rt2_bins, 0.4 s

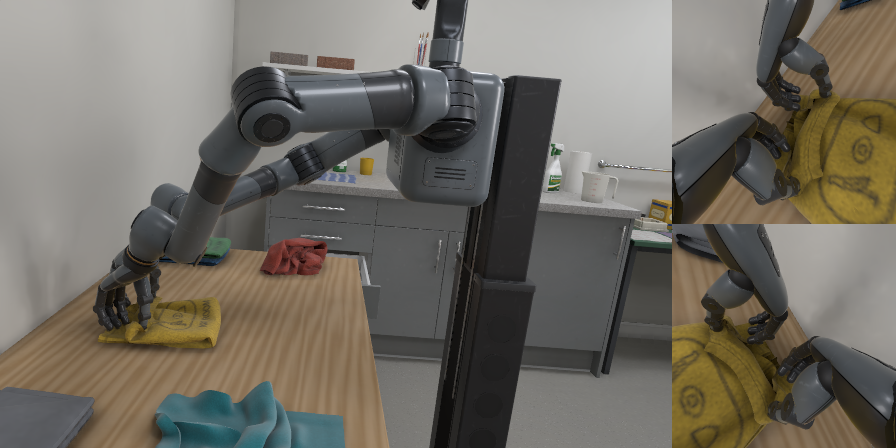R 661 -8 829, -12 -9 -99, 84 52 -15, 38, tips 17 19 123, 26 74 124, 6 74 124, -15 73 121. L 635 104 821, -13 5 -99, -90 41 14, 38, tips 17 -19 124, 26 -74 125, 6 -74 124, -15 -73 121. Base. Camera 277 1073 1277, -3 -97 -22, -100 2 9

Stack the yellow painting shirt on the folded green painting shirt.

0 133 129 132 128 128 128 154 128 128 128 128 128 128 128 128 128 128 128 128 133 127 132 128 128 128 155 128 128 128 128 128 128 128 128 128 128 128 128 128 128 128
